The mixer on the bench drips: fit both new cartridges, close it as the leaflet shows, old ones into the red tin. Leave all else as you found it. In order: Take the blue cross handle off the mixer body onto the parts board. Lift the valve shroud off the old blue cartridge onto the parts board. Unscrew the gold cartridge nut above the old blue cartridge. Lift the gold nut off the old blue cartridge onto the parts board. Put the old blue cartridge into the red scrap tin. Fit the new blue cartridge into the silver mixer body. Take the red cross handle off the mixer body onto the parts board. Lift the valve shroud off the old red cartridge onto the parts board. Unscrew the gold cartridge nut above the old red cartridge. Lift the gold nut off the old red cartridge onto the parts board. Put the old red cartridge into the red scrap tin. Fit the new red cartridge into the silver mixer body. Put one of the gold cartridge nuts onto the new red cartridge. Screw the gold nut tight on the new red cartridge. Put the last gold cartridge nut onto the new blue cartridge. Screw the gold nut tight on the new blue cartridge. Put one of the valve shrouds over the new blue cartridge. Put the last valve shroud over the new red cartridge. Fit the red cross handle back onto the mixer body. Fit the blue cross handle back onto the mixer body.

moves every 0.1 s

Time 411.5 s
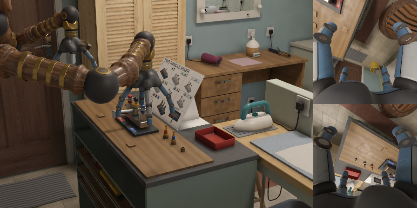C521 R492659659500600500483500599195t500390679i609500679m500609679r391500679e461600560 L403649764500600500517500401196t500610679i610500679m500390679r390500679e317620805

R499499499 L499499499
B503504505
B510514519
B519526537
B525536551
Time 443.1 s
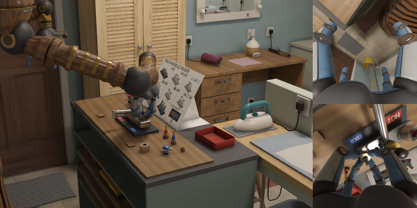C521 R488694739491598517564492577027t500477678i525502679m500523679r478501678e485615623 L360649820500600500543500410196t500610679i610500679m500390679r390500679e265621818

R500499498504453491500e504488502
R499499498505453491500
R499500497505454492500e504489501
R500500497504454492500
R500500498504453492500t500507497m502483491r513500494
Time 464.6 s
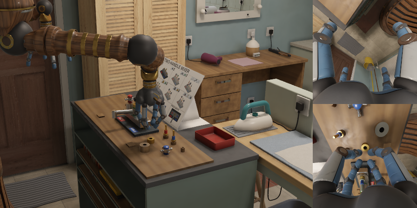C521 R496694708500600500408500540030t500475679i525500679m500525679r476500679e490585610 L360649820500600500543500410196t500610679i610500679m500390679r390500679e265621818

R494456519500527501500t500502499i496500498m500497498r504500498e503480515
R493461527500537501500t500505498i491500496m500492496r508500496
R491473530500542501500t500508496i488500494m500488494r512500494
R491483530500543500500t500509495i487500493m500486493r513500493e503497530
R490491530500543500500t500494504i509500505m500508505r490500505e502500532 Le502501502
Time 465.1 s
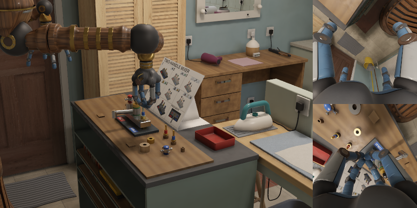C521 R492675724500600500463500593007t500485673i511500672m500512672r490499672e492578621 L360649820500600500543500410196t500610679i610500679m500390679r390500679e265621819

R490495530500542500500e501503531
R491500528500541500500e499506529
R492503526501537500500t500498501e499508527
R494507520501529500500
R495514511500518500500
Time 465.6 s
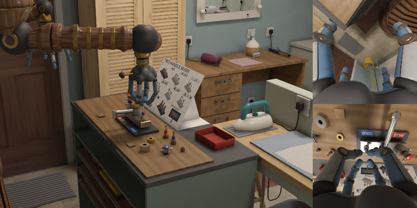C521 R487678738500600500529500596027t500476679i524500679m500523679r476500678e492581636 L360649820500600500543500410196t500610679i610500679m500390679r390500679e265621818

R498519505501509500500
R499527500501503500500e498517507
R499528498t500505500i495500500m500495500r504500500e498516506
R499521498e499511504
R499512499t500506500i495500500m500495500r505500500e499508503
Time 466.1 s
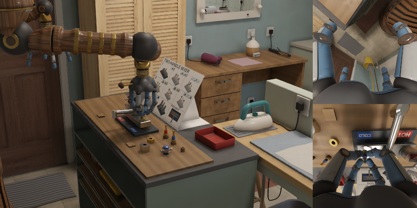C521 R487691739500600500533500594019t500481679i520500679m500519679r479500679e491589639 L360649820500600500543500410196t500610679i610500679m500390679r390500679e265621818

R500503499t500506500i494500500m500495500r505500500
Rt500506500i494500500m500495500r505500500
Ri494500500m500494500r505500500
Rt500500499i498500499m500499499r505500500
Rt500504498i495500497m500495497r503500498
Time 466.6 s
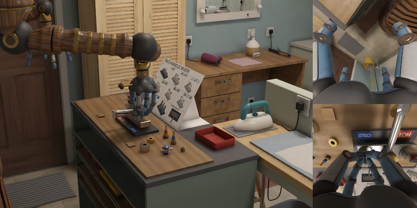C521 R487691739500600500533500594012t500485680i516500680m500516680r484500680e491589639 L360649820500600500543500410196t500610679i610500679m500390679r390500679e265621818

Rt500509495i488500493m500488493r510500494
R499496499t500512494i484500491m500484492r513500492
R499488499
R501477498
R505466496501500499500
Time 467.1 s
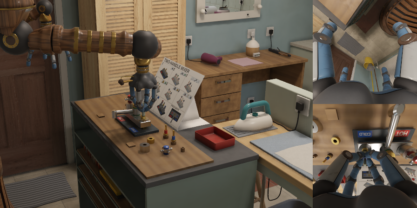C521 R488684739500600500533500594009t500486679i514500679m500515679r485500679e491587638 L360649820500600500543500410196t500610679i610500679m500390679r390500679e265621818

R514461494501500498500e502478492
R527464489502499496500e502476487
R538471486504498495500t500511494m501484491r514500492e502482480
R545480484504498494500e501490478
R548486482504498493500t500512494i484499491m501483490r515500491e500493479
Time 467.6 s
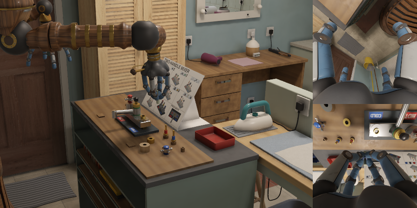C521 R508668733509599506530491595009t500486679i514500679m500515679r485500679e492576628 L360649820500600500543500410196t500610679i610500679m500390679r390500679e265621818

R549492482504498493500t500512493i483499490e500497480
R549496482504498492500t500514492i481499488m501481488r517500489e499500481
R548498482505499492500i480500488m501480488r518500489e499502482
R549500482505499492500e499505484
R549501482504498492500e499506485
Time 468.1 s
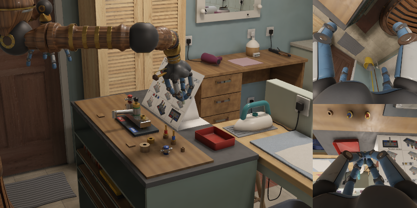C521 R533667725521597514526481595008t500487679i514500679m500515679r486500678e491576616 L360649820500600500543500410196t500610679i610500679m500390679r390500679e265621818

R549504482504498492500e498508487
R549507482505498492500e499511490
R548510482505498492500
R547513482504498491500
R545519483504499492500
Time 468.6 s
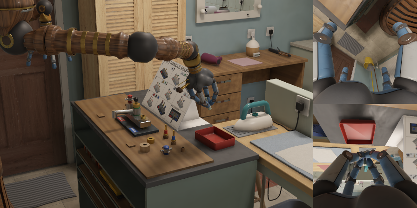C521 R564672715535591523518470594008t500487679i514500679m500515679r486500678e491582610 L360649820500600500543500410196t500610679i610500679m500390679r390500679e265621818

R542526485504499493500e499522502
R535532488503499493500
R524535492502499494500
R513534495
R505525497501500498500
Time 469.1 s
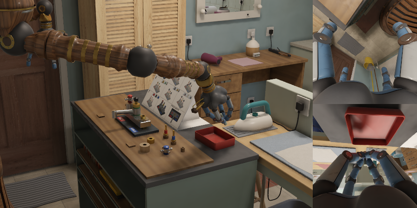C521 R579690710541587526514465593008t500487679i514500679m500515679r486500678e489595612 L360649820500600500543500410196t500610679i610500679m500390679r390500679e265621818

R500515499
Rt500512493i483499490m501482490r515500491
R498501499t500510494i486499492m501485492r512500493
hold
hold
hold
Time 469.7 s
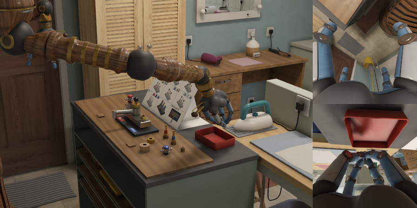C521 R579693710542587527513465593009t500486679i514500679m500515679r485500678e489598612 L360649820500600500543500410196t500610679i610500679m500390679r390500679e265621818

hold
R498499500
hold
hold
hold
R498505498500501500500e500501505
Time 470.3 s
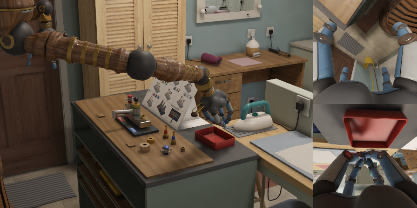C521 R579693711542587527514465593009t500486679i514500679m500515679r485500678e489598612 L360649820500600500543500410196t500610679i610500679m500390679r390500679e265621818

R496511498500502500500
R494519498500503500500
R494526498501503500500
R497525499
R499521498500500499500e498513509
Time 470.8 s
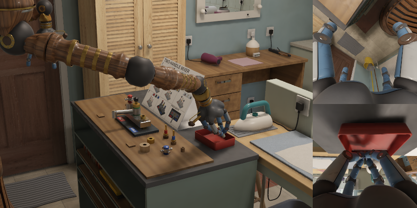C521 R577705710543587526517464592009t500486679i514500679m500515679r485500678e488605614 L360649820500600500543500410196t500610679i610500679m500390679r390500679e265621818

R499515499t500511494m501484491r513499492e499507509
R499509499t500512494i484499491m501483490r514499492
R499504498t500512493m501482489r515500491
hold
hold
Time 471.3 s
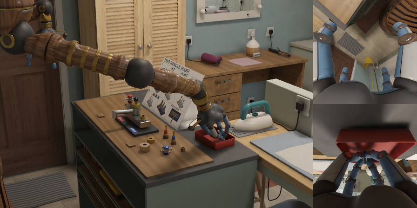C521 R577709710543586525517464592008t500486679i514500679m500515679r485500678e487607616 L360649820500600500543500410196t500610679i610500679m500390679r390500679e265621818

hold
R499499499t500506497i491500496m500491495r508500496
Rt500500501i499500500m500499500r501500500
Rt500499500i501500500m500501500r499500500
Rt500499499i501500499m500501499r498500499
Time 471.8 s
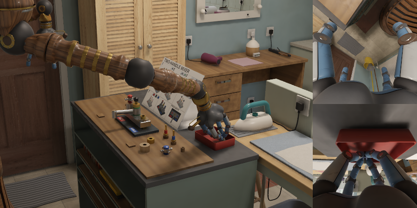C521 R577709710543586525517465592012t500484680i516500680m500516680r484500679e487607616 L360649820500600500543500410196t500610679i610500679m500390679r390500679e265621818

R499499499t500498499i502500499m500502499r498500499
Rt500498500i502500500m500503500r497500500
Rt500491500i508500500m500508500r492500501
Rt500488500i512500500m500511500r488500501
Rr491500500
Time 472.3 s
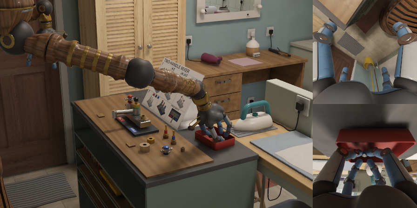C521 R577709710543586525517465592032t500474679i525500679m500525679r474500679e487607616 L360649820500600500543500410196t500610679i610500679m500390679r390500679e265621818

Ri506500500r495500500
hold
hold
hold
R499497499
R499491498
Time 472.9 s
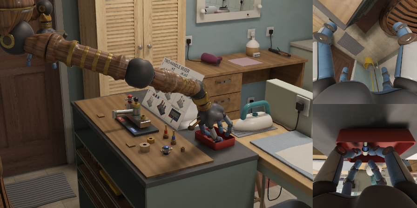C521 R577709710543586525517464592038t500471679i529500679m500529679r472500679e487607616 L360649820500600500543500410196t500610679i610500679m500390679r390500679e265621818

R500483498t500504499i497500500m500497500r502500500
R499472498t500505499i495500500m500495500r504500500
R496463499500500501500t500502499i498500499m500499499r501500499e504478493
R487457498498501504500t500504498i494500497m500494497r506500497e504471492
R477456496497501506500t500501500i498500500m500498500r502500500e504470491
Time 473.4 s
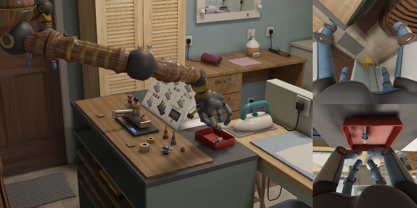C521 R574692710542588524518466592029t500475678i524500678m500525678r475500677e489596610 L360649820500600500543500410196t500610679i610500679m500390679r390500679e265621818

R466464495496501509500t500502499i496500499m500496499r503500499e503472492
R458474493494502512500t500506498i490500496m500491496r509500496e502477496
R453482493493502514500t500511494i483500491m500484491r516500491e501483499
R450489493493502514500r514500493e501487501
R449494493493502514500t500494504i508500505m500508505r492500505e501490502
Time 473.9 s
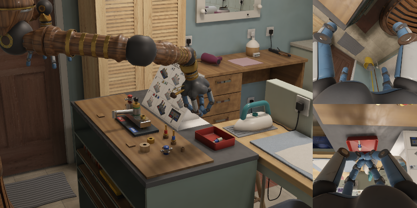C521 R551679706524596514527480594006t500486673i510499672m500511672r488499671e490584605 L360649820500600500543500410196t500610679i610500679m500390679r390500679e265621818

R450497492493502515500t500493505i509501506m500509506r490501506e501494504
R454500493493502514500t500492505i512501506m500511506r489501506e501498506
R459503493493502512500e501500507
R468508495495501509500i504500501e501506507
R479511497497501506500e501508507
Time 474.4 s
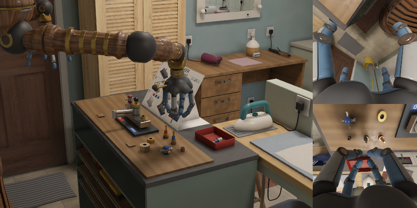C521 R527680702504600502533497594027t500476679i523500679m500523679r477500678e490582606 L360649820500600500543500410196t500610679i610500679m500390679r390500679e265621818

R488513498498500504500e501507507
R496512499
R499507499
R499502498
hold
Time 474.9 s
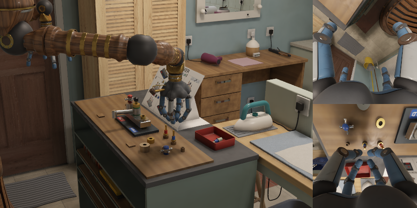C521 R524685702500600500533500594028t500476679i524500679m500524679r476500679e490584608 L360649820500600500543500410196t500610679i610500679m500390679r390500679e265621818

hold
hold
hold
R500500498
R501500498
hold
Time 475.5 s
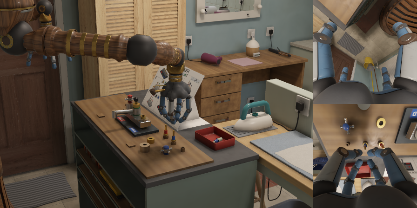C521 R524685702500600500533500594028t500476679i524500679m500524679r476500679e490584607 L360649820500600500543500410196t500610679i610500679m500390679r390500679e265621818

hold
hold
R498505498
R497513498
R496523498
R496530498
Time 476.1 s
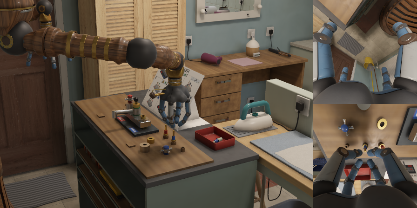C521 R523691702500600500533500594028t500476679i524500679m500524679r476500679e490588608 L360649820500600500543500410196t500610679i610500679m500390679r390500679e265621818

R497533499e499519508
R498531499t500504499i498500500m500497500r502500500e499516508
R499523499t500506499i495500500m500495500r504500500
R499514499r505500500
R499506498t500504500i495500500m500495500r505500500
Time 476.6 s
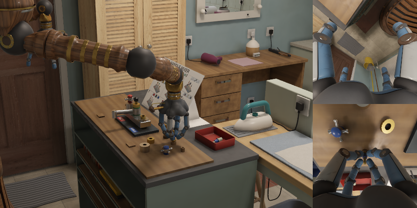C521 R523706702500600500533500594019t500481678i520500679m500520679r479500679e489597610 L360649820500600500543500410196t500610679i610500679m500390679r390500679e265621818

Rt500504500i495500500m500495500r505500500
Rt500504500i495500500m500495500r505500500
R500499499t500504500i495500500m500494500r505500500
Rt500499500i499500499m500499499r506500499
Rt500503498i494500497m500494496r505500497
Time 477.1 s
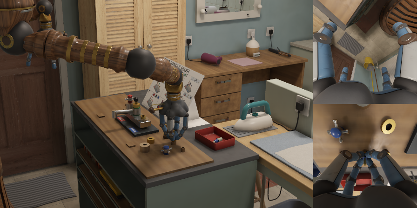C521 R523706702500600500533500594012t500484679i516500680m500516680r485500680e489597610 L360649820500600500543500410196t500610679i610500679m500390679r390500679e265621818

R500499499t500508495i487500492m500487492r512500492
R500493499t500510495i485500492m500485492r513500492
R499484499i486500492
R498472499m500487493e503484500
R497462501i486500492m500486492e503478499
